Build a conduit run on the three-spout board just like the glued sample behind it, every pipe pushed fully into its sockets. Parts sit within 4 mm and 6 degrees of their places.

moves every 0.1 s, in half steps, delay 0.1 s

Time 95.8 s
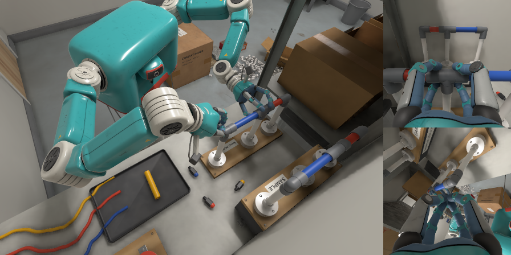C555 R520608327559571539446500584006t500491623i510500623m500510623r490500623e430612298 L561625353555499416442428462033t500522621i522500622m500476621r475500621e548597462

R512512511 L499508503497500503500i462491472r541491469
R522522516 L498512501497500503500i462491472r541491469
R528530521 L498514501497500505500i462491472r541491469
R528532521 L498510501i462491472r541491469
R522530518 L499510503499500503500i462491472r541491469
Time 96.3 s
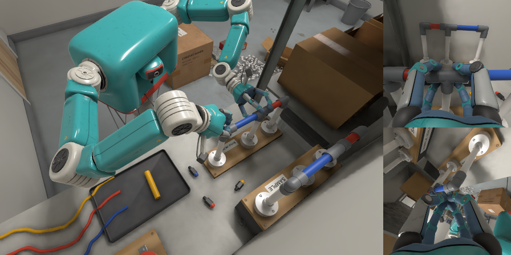C555 R526614330559571539445500584006t500491623i510500623m500510623r490500623e433615299 L561627354555499417444426464033t500522621i522500622m500476621r475500621e549599462

R514526510 L499508503499500503500i462491472r541491469
R506522506 L496504501i462491472r541491469
R501516504 L496502501502500499500i462491472m500542465r541491469
R499514503i501500501 L498502501503500497500i462491472m500542466r541491469
R498514501 L498502501505500496500i462491472r541491469
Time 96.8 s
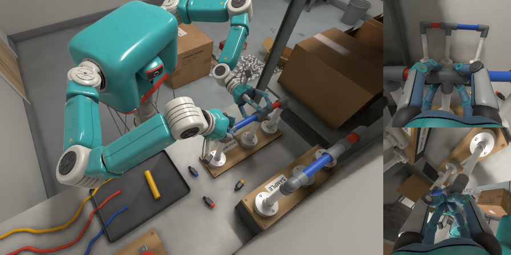C555 R529620333559571539446500584006t500491623i509500622m500510623r490500623e435618299 L561628354555499417444426464033t500522621i522500622m500476621r475500621e549600462

R498512501 L496502499505500496500i462491471r541491469
R501510502i503500502 Li462491472r541491469
R501510502 Li462491472r541491469
Ri506500503 Li462491472r541491469
Ri508500504 L496500499i462491472r541491469
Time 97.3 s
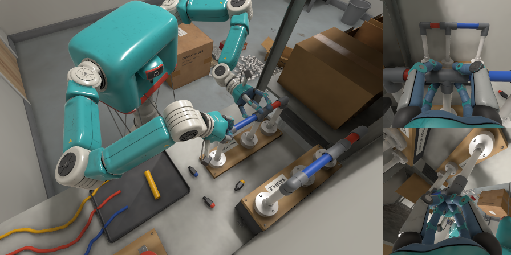C555 R528622332560570538446500584007t500490623i505500621m500510623r490500623e434620299 L561628354556499417442428462033t500522621i522500622m500476621r475500621e549600462

R503500503i510500504m500499500 Li462491472r541491469
R503494503i511500505 Li462491472r541491469
R501488502i511500505 Li462491472r541491469
R499484503i510500505 Li462491472r541491469
Ri509500504 Li462491472r541491469
